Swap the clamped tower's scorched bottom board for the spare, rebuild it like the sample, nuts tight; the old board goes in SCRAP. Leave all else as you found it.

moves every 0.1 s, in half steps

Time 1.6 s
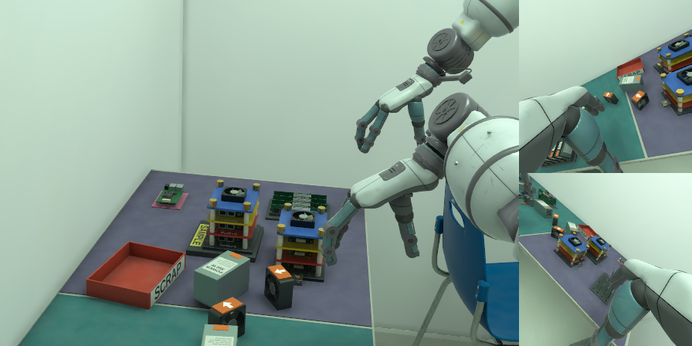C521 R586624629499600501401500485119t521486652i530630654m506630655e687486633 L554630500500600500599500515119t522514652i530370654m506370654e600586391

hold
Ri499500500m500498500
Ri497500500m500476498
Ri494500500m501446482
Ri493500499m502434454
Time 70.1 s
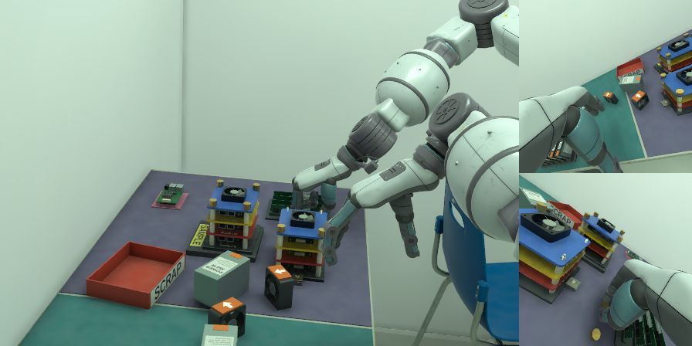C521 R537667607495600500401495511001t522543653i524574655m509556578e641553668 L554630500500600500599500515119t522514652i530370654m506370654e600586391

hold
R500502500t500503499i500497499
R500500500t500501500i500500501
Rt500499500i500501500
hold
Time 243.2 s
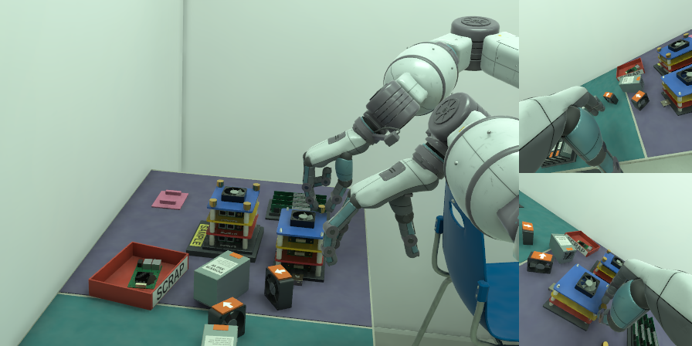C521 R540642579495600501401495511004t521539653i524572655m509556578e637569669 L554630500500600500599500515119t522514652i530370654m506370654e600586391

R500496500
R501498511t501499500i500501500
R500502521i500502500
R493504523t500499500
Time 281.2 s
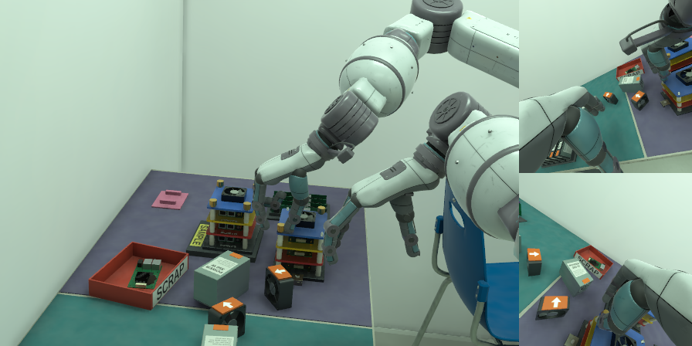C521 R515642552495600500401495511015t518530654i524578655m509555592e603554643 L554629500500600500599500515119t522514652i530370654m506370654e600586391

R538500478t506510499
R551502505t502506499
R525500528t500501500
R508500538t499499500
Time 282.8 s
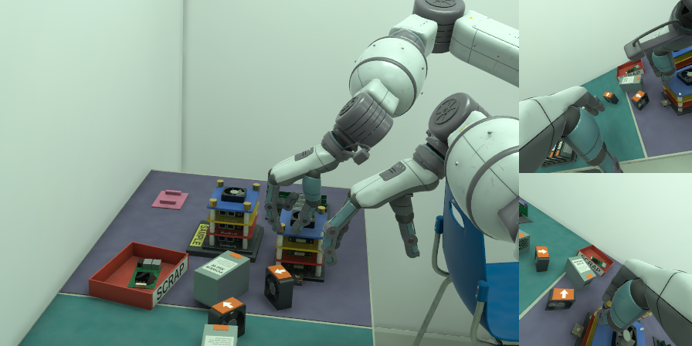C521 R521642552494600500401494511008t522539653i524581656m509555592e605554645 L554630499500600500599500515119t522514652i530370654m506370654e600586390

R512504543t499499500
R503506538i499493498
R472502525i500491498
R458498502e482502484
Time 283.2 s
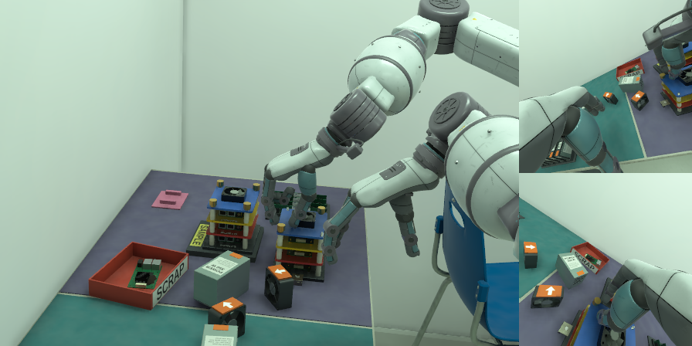C521 R520643559494600500401494511007t522539653i523577655m509555592e609556649 L554630500500600500599500515119t522514652i530370654m506370654e600586391

R472502475i499500500
R485502460i500501500
R482500457
R498498464t505505500
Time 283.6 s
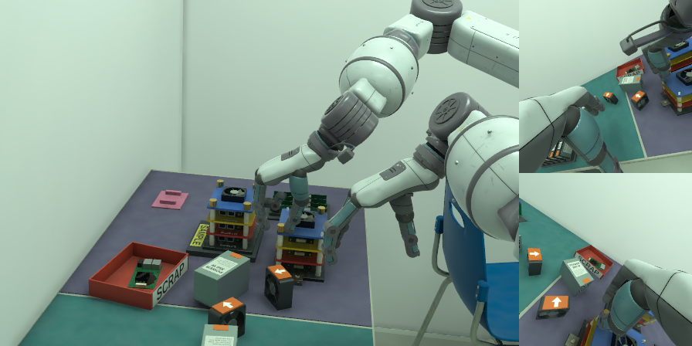C521 R515643551495600500401495511013t520532654i524577655m509555592e603555643 L554629500500600500599500515119t522514652i530370654m506370654e600586391

R537500480t505509499
R549500502
R526500526t500501500
R507500540
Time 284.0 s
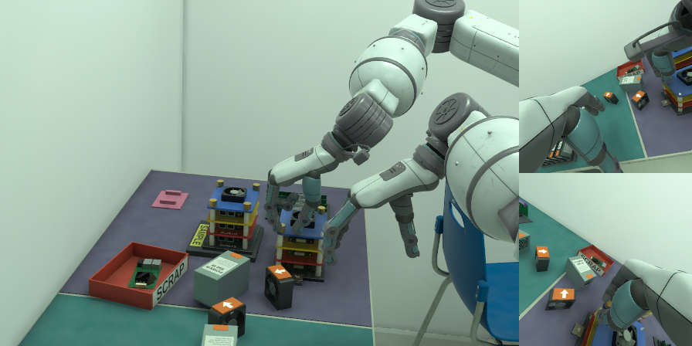C521 R521642552494600500401494511008t522539653i524581655m509555592e605554645 L554630499500600500599500515119t522514652i530370654m506370654e600586390

R512502543t499499500
R504504537
R472502523i500491499e499510502
R458500502i500495499
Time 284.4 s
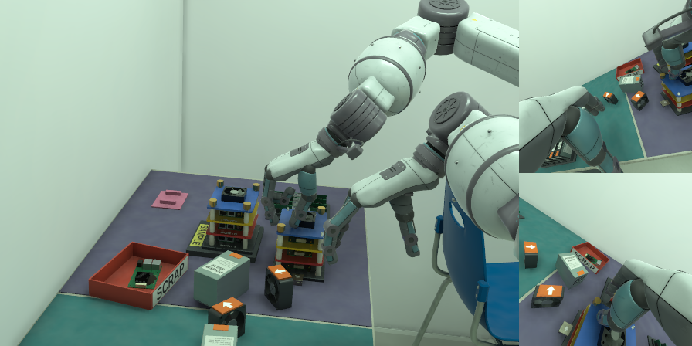C521 R519643559495600500401495511007t522538653i523577655m509555592e609556649 L554629500500600500599500515119t522514652i530370654m506370654e600586391

R471500477i500499500
R485500460i500501500
R482500457
R498500464t506505500
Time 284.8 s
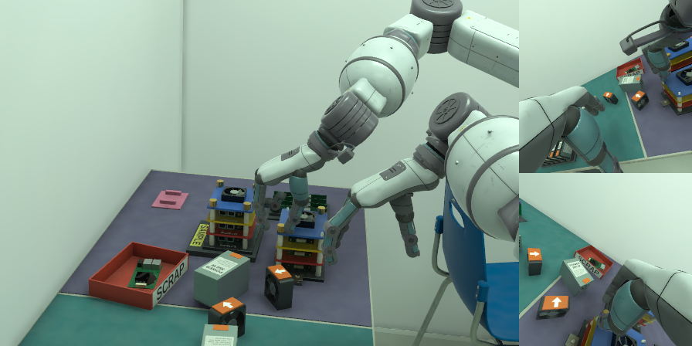C521 R515643551495600500401495511013t520532654i524577655m509555592e603554643 L554629500500600500599500515119t522514652i530370654m506370654e600586391

R537500480t505510499
R549500502t502505499
R526500526t500501500
R507500540t499499500
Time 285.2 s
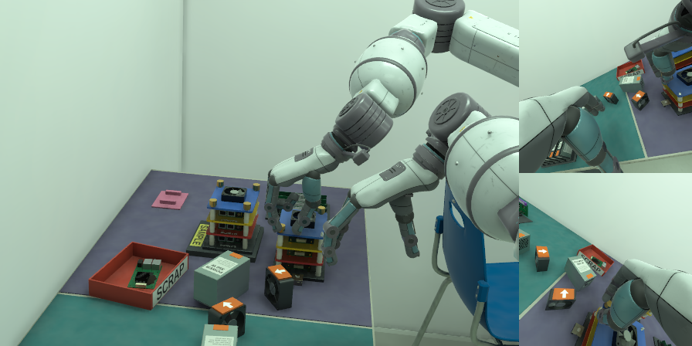C521 R521642552494600500401494511008t522539653i524581656m509555592e605554645 L554630499500600500599500515119t522514652i530370654m506370654e600586390

R512502543
R519502535
R516500517i500491498
Ri500493498
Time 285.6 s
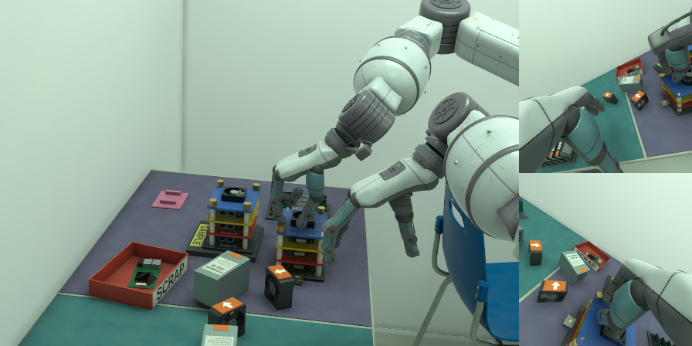C521 R524643558494600500401495511007t522539653i523578655m509555592e611556651 L554630500500600500599500515119t522514652i530370654m506370654e600586391

Ri500499500
hold
Ri500502501
R495500503
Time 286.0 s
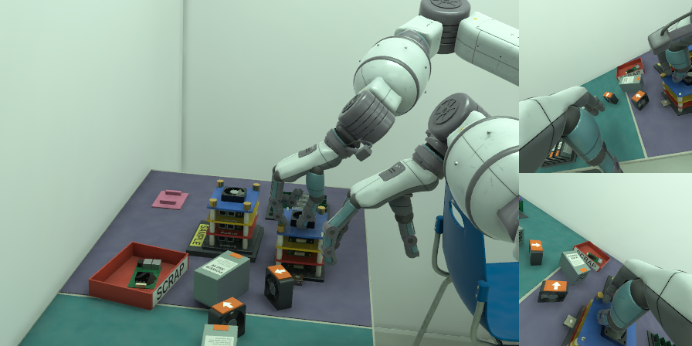C521 R524643558495600500401495511007t522539653i524577655m509555592e611556650 L554630500500600500599500515119t522514652i530370654m506370654e600586391

R472500504i500502500e490508493
R449500504
R458502487
R482500470
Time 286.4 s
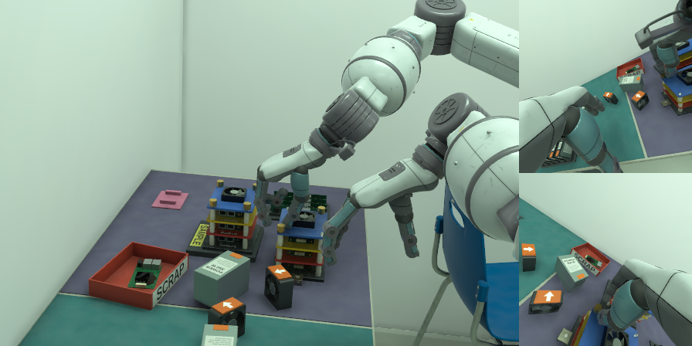C521 R516643556495600501401495511008t519537653i524578655m509555592e607556647 L554630500500600500599500515119t522514652i530370654m506370654e600586391

R487500459
R486500456t505502500
R516500467t508507499
R550502488t505509499
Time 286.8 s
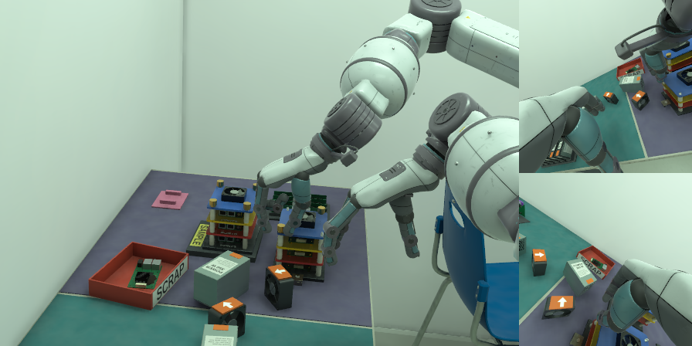C521 R518643549495600501401495511008t522538653i524578655m509555592e602554642 L553630499500600500599500515119t522514652i530370654m506370654e600586391

R541500516t501503499i500499500
R514498536t499500500
R507500540
R513502541
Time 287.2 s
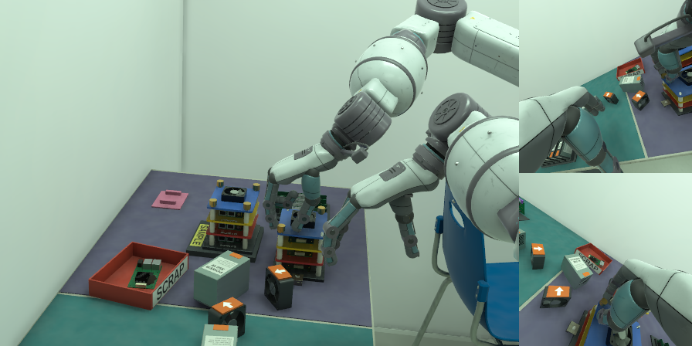C521 R522643555494600500401494511010t522539653i523584656m509555592e607555647 L554630499500600500599500515119t522514652i530370654m506370654e600586390

R489500530t499499500i500492498e514510515
R461498513i500492498e492502493
R462500489i500498500e477496479
R479502467i500501500e473490473
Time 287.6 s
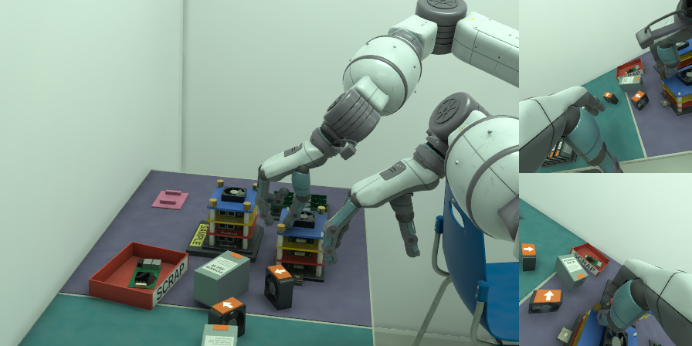C521 R516643556495600500401495511008t520537653i524576655m509555592e608555648 L554630500500600500599500515119t522514652i530370654m506370654e600586391

R483502457e467490465
R483498457i500501500e467492465
R511500470t507508500e486500485
R541502489t505510499
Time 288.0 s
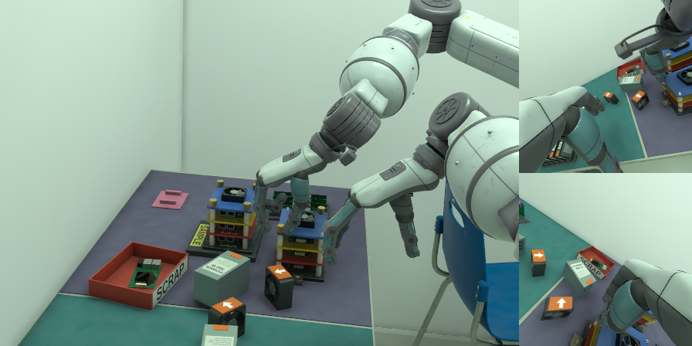C521 R517643549495600501401495511008t522538654i524577655m509555592e602554642 L554630499500600500599500515119t522514652i530370654m506370654e600586391

R539502516t502504499
R519498535t499500500
R515500542
R515504540
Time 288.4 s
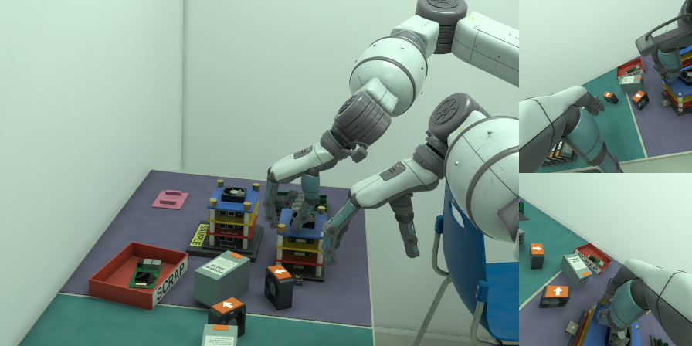C521 R521643555494600500401494511009t522539653i523583656m509555592e608555648 L554630499500600500599500515119t522514652i530370654m506370654e600586390

R490502526i500493499
R459500511i500495499
R462500487i500499500
R481502467
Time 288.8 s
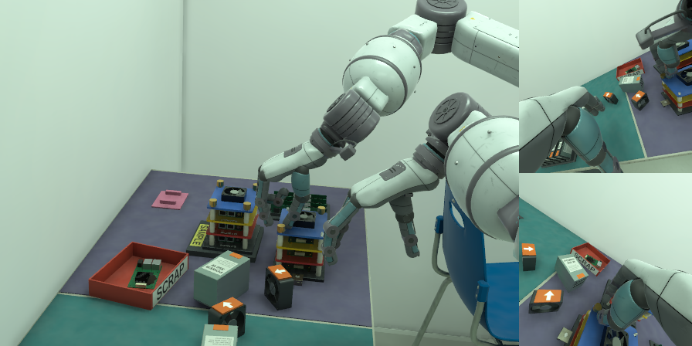C521 R516643556495600500401495511007t519538653i524577655m509555592e607555647 L554630500500600500599500515119t522514652i530370654m506370654e600586391

R483500457i500501500
R483500457e467494465
R510500467t509507499e487500488
R539502489t507510498e509508511
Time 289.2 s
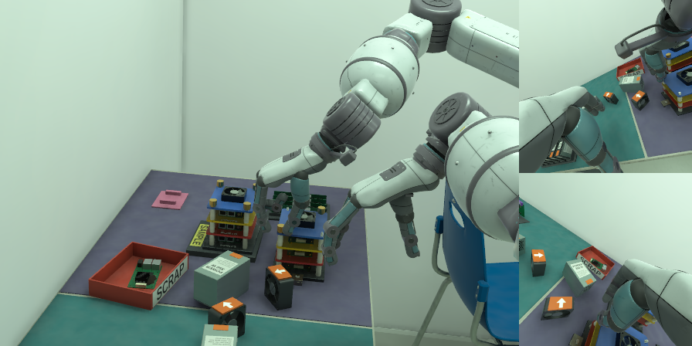C521 R517643549495600501401495511008t522538653i524577655m509555592e602554642 L554630499500600500599500515119t522514652i530370654m506370654e600586391

R539502516t502504499
R519498533t499500500
R515498540
R515502540
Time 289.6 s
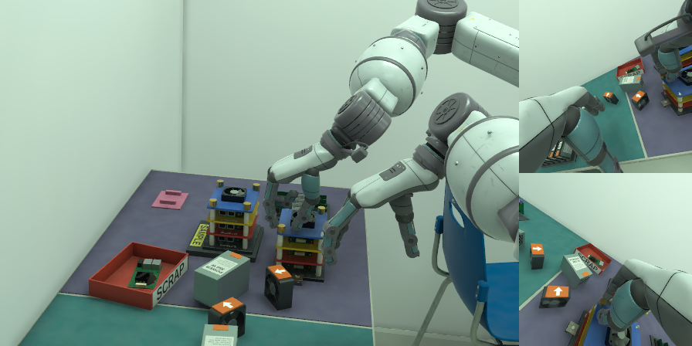C521 R522643556494600500401494511009t522539653i523583656m509555592e608555648 L554630500500600500599500515119t522514652i530370654m506370654e600586390

R490502528i500493499
R459500511i500494499
R462500487i500499500
R481502467
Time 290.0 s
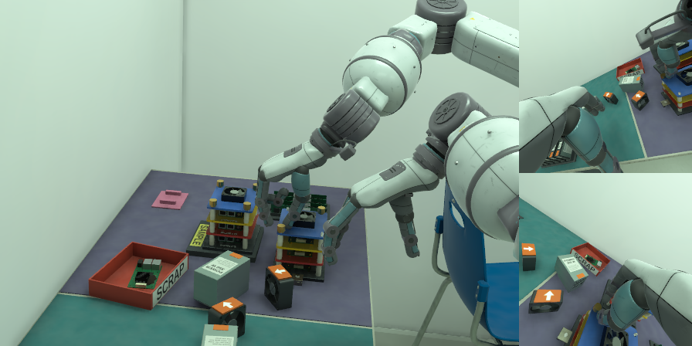C521 R516643556495600500401495511007t520538653i524577655m509555592e607555647 L554630500500600500599500515119t522514652i530370654m506370654e600586391

R483500457
R484498456i500501500
R510500467t509507500
R539502487t507510499e509506511
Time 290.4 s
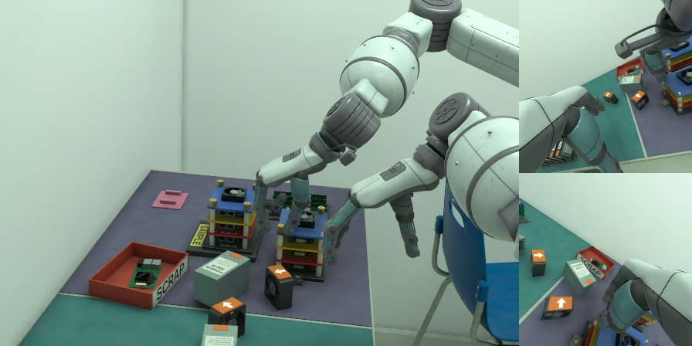C521 R516643550495600501401495511010t521536654i524577655m509555592e602553642 L554630500500600500599500515119t522514652i530370654m506370654e600586391

R539502516t502504499
R519498535t499500500
R515498542
R522502538
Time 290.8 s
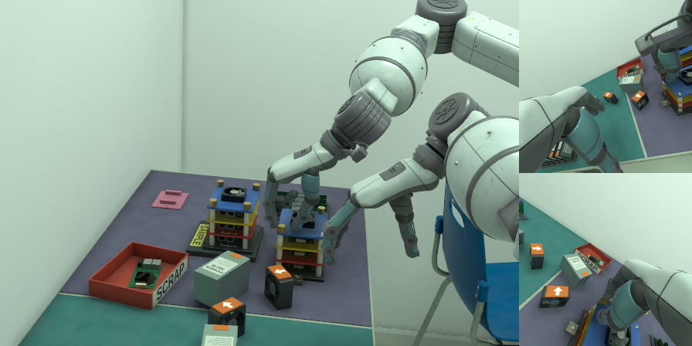C521 R521643555494600500401494511009t522539653i523583656m509555592e608555648 L554630500500600500599500515119t522514652i530370654m506370654e600586390

R518502522i500493499
Ri500494499
Ri500498500
Ri500501500
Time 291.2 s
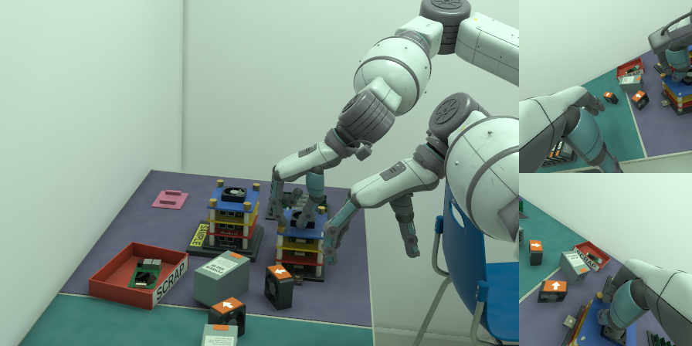C521 R524643558495600500401495511006t522539653i524577655m509555592e611556651 L554630500500600500599500515119t522514652i530370654m506370654e600586391

R498500501
R488500507
R477500508500498500500
R475500501500490500500
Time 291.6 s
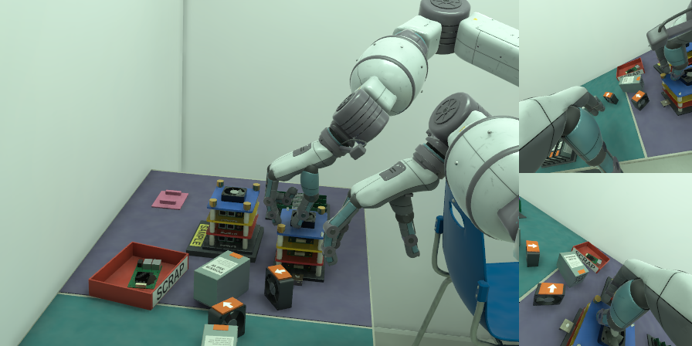C521 R520643559495600500401495510007t523538654i524578655m509555592e610556650 L554630500500600500599500515119t522514652i530370654m506370654e600586391

R479502492500480500500
R488500486500476500500t498500499
R493500481500474500500t499500500
R499500481499474502500
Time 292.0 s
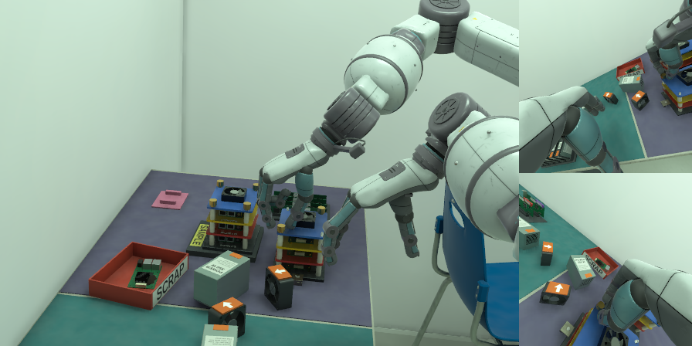C521 R518643555495600500400495492007t521538653i524578655m509555592e610555650 L554630500500600500599500515119t522514652i530370654m506370654e600586391

R502500486498478501500
R502500494498486499500
hold
hold
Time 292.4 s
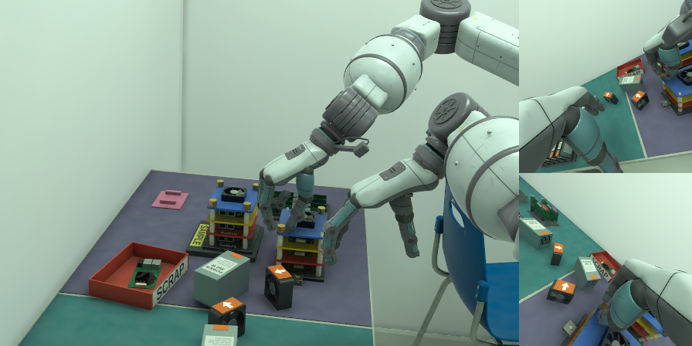C521 R518643554495600499402495483007t521539653i524578655m509555592e611556650 L554630500500600500599500515119t522514652i530370654m506370654e600586391

Rt501502500i500499500
Rt500506500i500496500
hold
Rt500501500i500495500
Rt500502499i500499500
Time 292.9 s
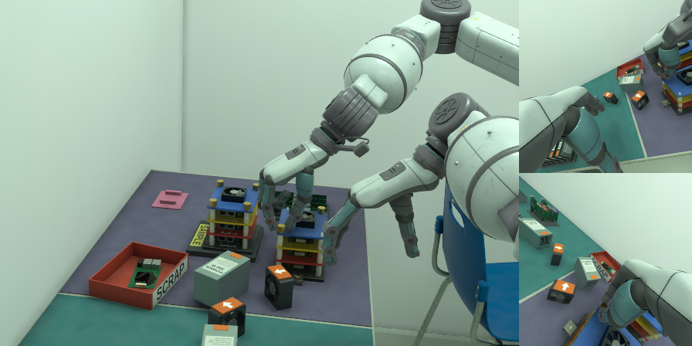C521 R518643554495600499401495484003t521541654i524574655m509555592e611556651 L554630500500600500599500515119t522514652i530370654m506370654e600586391

Rt501508498i501494498m500500499
R500500500t501515496i502488496m500499496
Rt502519494i503485494
R500500500500504500500m500500496
R500500500500520500500i503485495m500500496e490504493
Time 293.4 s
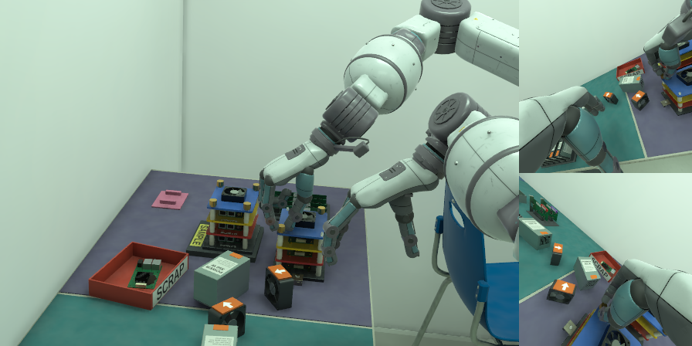C521 R519643554495600499401495485000t521543653i525573654m509554588e611556650 L554630500500600500599500515119t522514652i530370654m506370654e600586391

R498498499502536501500i502485495m500500496
R498500499502544501500m500500496
R499498498502546501500
R498498499502548501500t504517495m500500496
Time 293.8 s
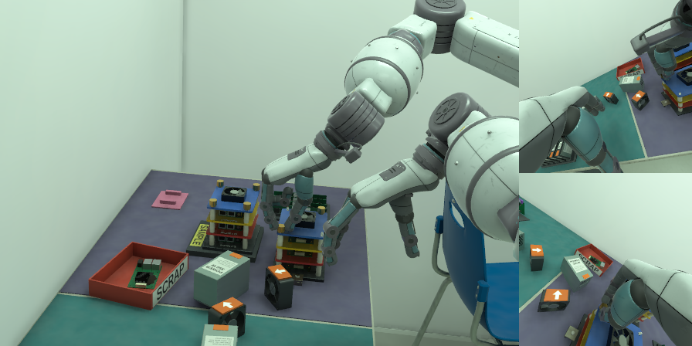C521 R519643554495600500401495514000t519543653i525573654m509554584e605554645 L554630499500600500599500515119t522514652i530370654m506370654e600586391

R498500499502548501500
R500500500502548501500t506518494m500500497e463492458
R500498500502544501500m500501498
R499500502502528499500
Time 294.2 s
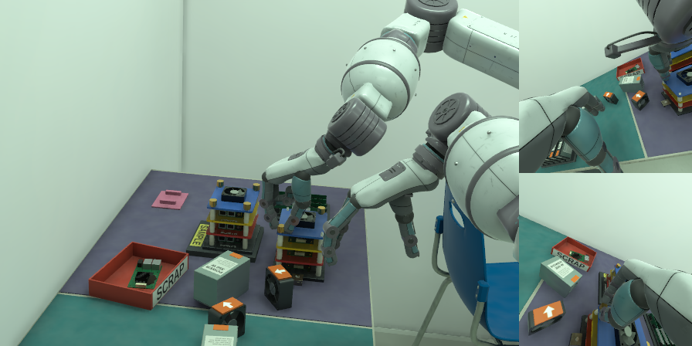C521 R519643554495600502412495547000t519543653i525573654m509555580e598553637 L554630500500600500599500515119t522514652i530370654m506370654e600586391

hold
R499498502
hold
Rt504513496i501489497
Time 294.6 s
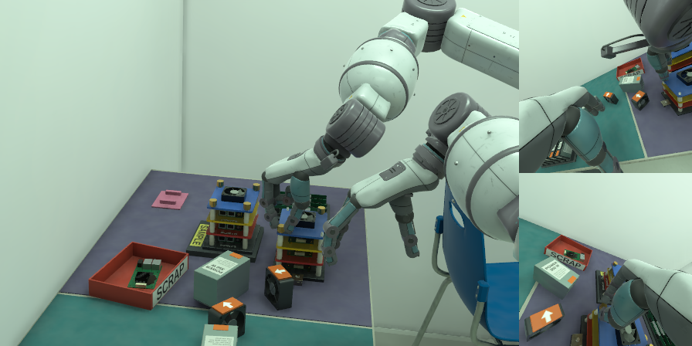C521 R519643554496600503414495551001t520543653i525573654m509555579e597552635 L554630500500600500599500515119t522514652i530370654m506370654e600586391

Rt501505499i500496499
Rt499500500i500501500
Rt500499500
Ri500501500
Rt501500500i500501500
Rt501498500i500503500
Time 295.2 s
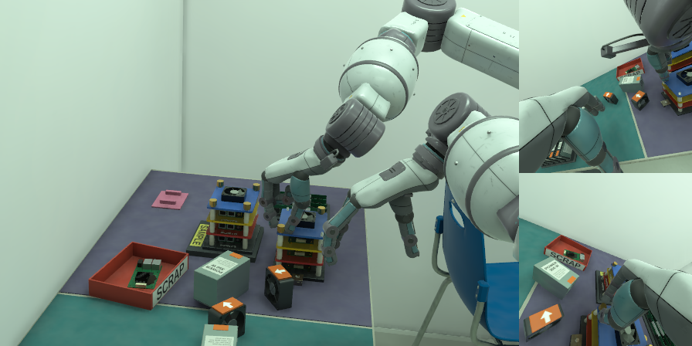C521 R518643554496600503414495550004t520540654i524574655m509555579e597552636 L554630500500600500599500515119t522514652i530370654m506370654e600586391

Rt501497499i500504499
Rt500497499i500502500
Rm500499504
R500500500500494500500t500499500i499501500m500500507
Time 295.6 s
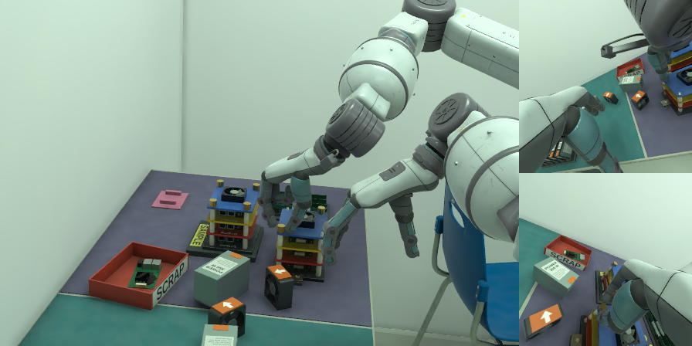C521 R518643554496600503414495550009t520537653i524578654m509555580e597552635 L554630500500600500599500515119t522514652i530370654m506370654e600586391

R500500500500462500500t501500500i499501500m500500507
R500500500498428499500m500500505
R501500504498412501500m500501504
R501500504498412501500m500500503e565526569
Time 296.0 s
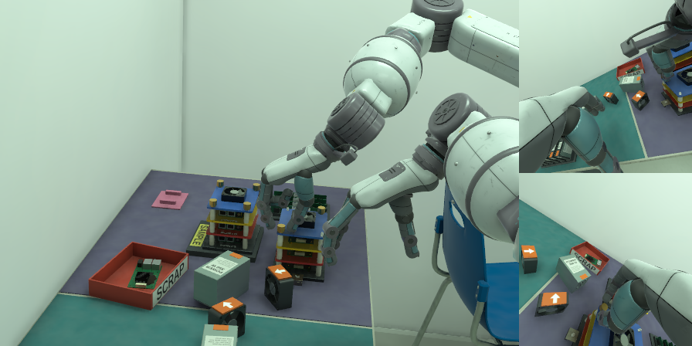C521 R518643554496600502402495518009t521537653i524579654m509555587e606554645 L554630499500600500599500515119t522514652i530370654m506370654e600586390

R499500502498442501500m500500503
Rm500500503
R499500498498496499500
R500500500m500500502
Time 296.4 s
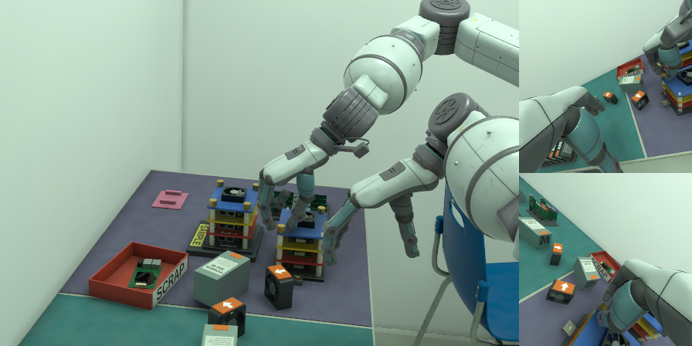C521 R518643554495600500401495484009t521537653i523579655m509555592e611556650 L554630500500600500599500515119t522514652i530370654m506370654e600586391

hold
hold
hold
R501502498
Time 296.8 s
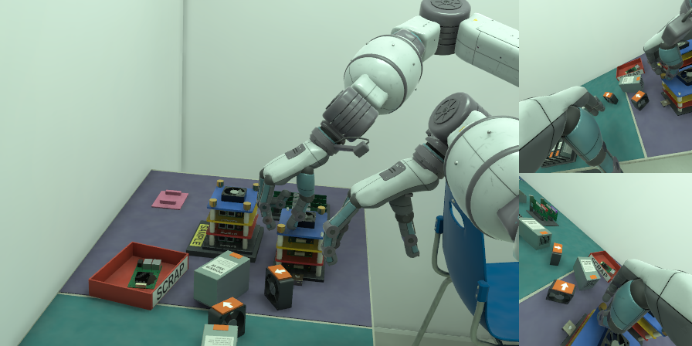C521 R518643554495600499401495484009t521537653i523579655m509555593e611556651 L554630500500600500599500515119t522514652i530370654m506370654e600586391

hold
hold
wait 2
Rt500504500i500497500
hold
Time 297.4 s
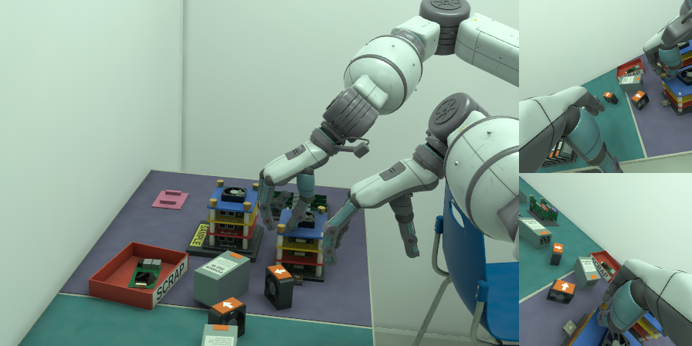C521 R518643554495600499401495484008t521538653i523578655m509555593e611556651 L554630500500600500599500515119t522514652i530370654m506370654e600586391

Ri500496500
Rt500503500i500496500
Rt500503500i500496500
Rt500499500i500501500
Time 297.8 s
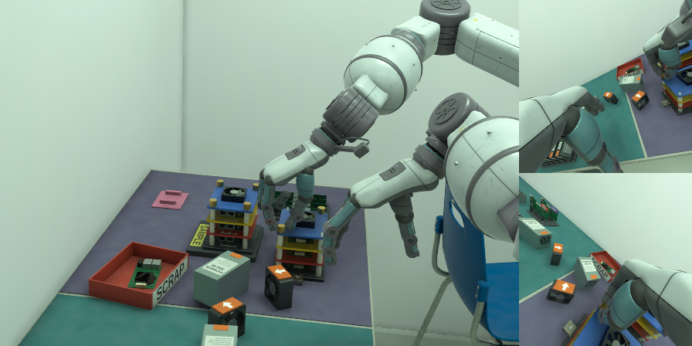C521 R518643554495600499401495484003t521541653i524575655m509555593e611556651 L554630500500600500599500515119t522514652i530370654m506370654e600586391

Rt501504498i501495498m500500499
Rt502511497i502489496m500499496
Rt502515496i503485495
R502500501500502500500m500500496
R500500500500516500500m500500496
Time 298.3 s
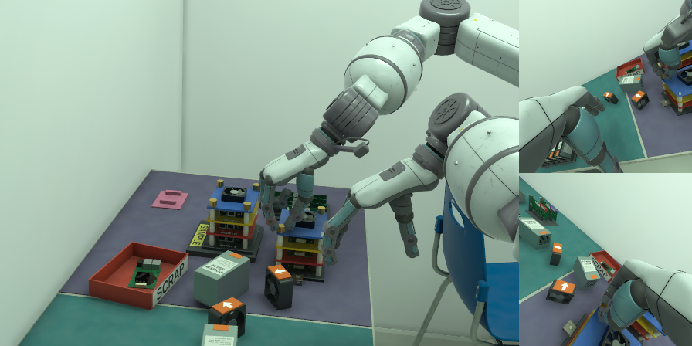C521 R518643554495600499401495485000t522543652i525573654m509554589e611556651 L554630500500600500599500515119t522514652i530370654m506370654e600586391

R500500500500534500500m500500496
R501500498500544500500m500500496
R501500498502548501500m500500496
R500500500502548501500e463492462
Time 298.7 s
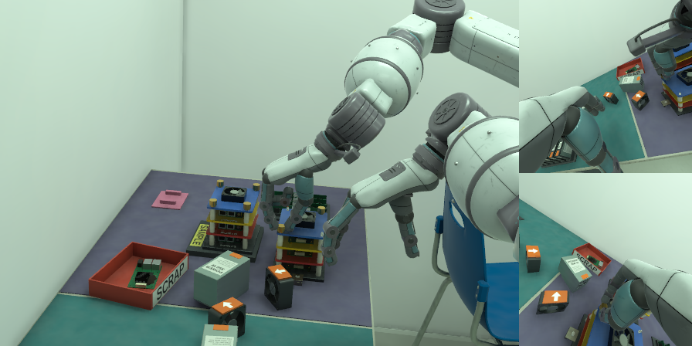C521 R519643554495600501402495518000t519543652i525573654m509554583e605554645 L554630500500600500599500515119t522514652i530370654m506370654e600586391

R500500500502546501500t505513496m500500496
R500500500502546499500
R500500500502546499500
R500500500502530501500m500502499
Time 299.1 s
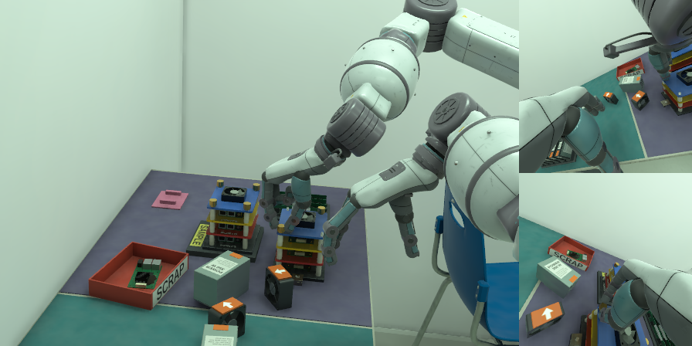C521 R519643554495600502413495549000t519543652i525572654m509554579e598552637 L554630500500600500599500515119t522514652i530370654m506370654e600586391

hold
hold
Rt505511497i501490497
R499500498t502504499i500496499
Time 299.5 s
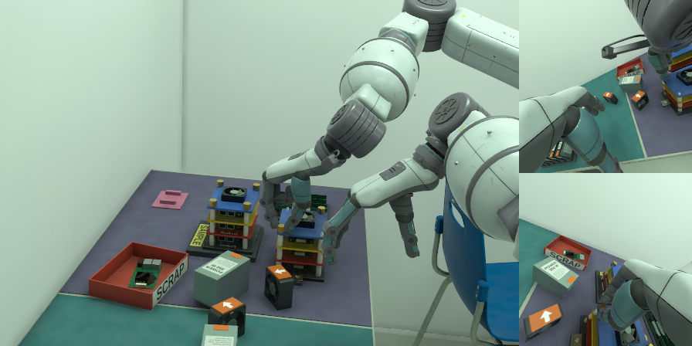C521 R519643554495600503414494551001t519542652i525573654m509556579e597552636 L554630500500600500599500515119t522514652i530370654m506370654e600586391

Rt499500500i500501500m500499500
Rt500499500
Ri500501500
R500496500t501499500
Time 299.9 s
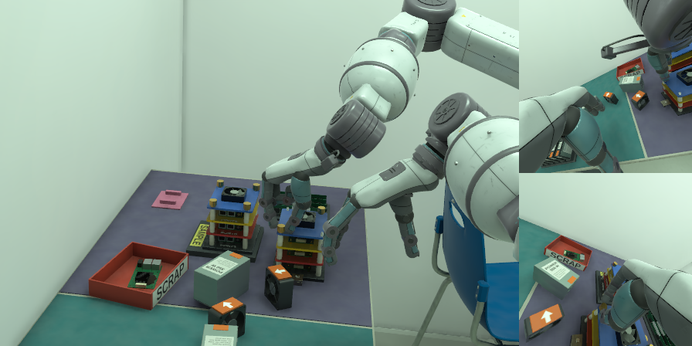C521 R519643554495600503414494550004t518540653i525574654m509555579e597552635 L554630500500600500599500515119t522514652i530370654m506370654e600586391

R500484500t501498500i500502500
R499470502t501495500i499506500m500500503
R505468512t502495500m500500507
R511476526i499504500m500498509
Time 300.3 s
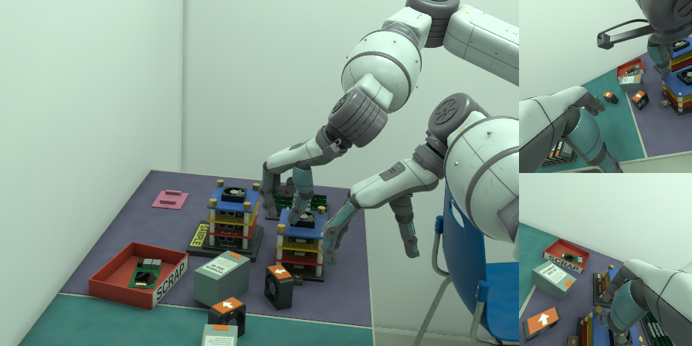C521 R519637555495600503414494550011t520536653i524580655m509555584e599550637 L554630499500600500599500515119t522514652i530370654m506370654e600586391

R518484551499494498500i499502500m500499509e547510554
R524492574499486498500m500500503e569524577
R533500593500478500500m500500503e593536594
R536502603499474502500m500500503e610548600
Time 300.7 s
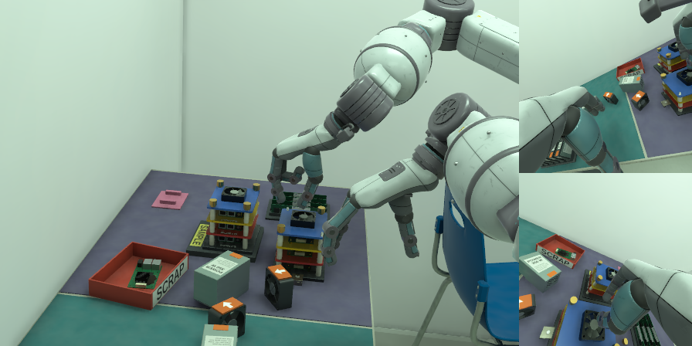C521 R525636572495600503408495540012t521535653i523581655m509554590e613554652 L554630500500600500599500515119t522514652i530370654m506370654e600586390

R538506605500474500500e621560599
R536506603500474500500
R536510603498474499500
R535514600498474499500
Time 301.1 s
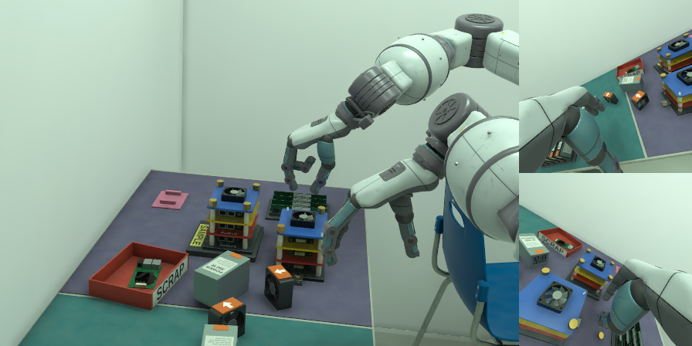C521 R532637592495600501403495523012t521535653i523581655m509554593e639568670 L554630500500600500599500515119t522514652i530370654m506370654e600586390

R531524591500478500500
R528538575500484500500
R517556549
R507570525
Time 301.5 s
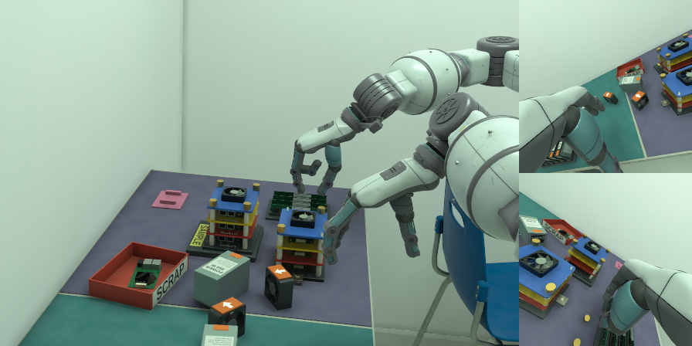C521 R537647608495600500401495511012t521535653i523581655m509554593e657581677 L554630500500600500599500515119t522514652i530370654m506370654e600586390

R502572507
R502566501
R500554500
R499540502
